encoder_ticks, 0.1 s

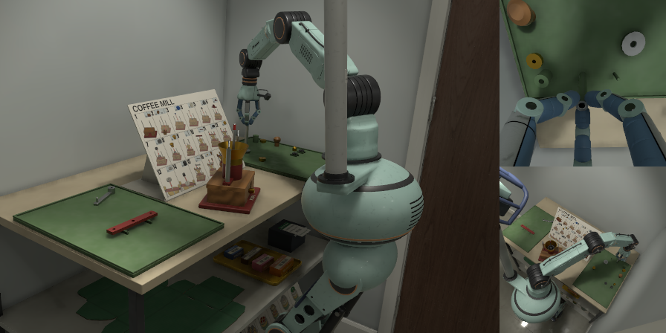R joints 31 52 61 4 61 -92, 544 -336 111, 0 0 -100, 51 86 0, 8, tips 0 -13 146, 10 6 147, -11 6 146. Torso joints 287. Base. Camera -533 1267 563, 52 -79 -32, -82 -56 6
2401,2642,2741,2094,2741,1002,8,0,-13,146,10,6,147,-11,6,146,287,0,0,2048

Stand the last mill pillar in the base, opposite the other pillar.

2402,2618,2737,2093,2769,1003,0,0,-4,142,-3,-2,139,0,0,139,287,0,0,2048
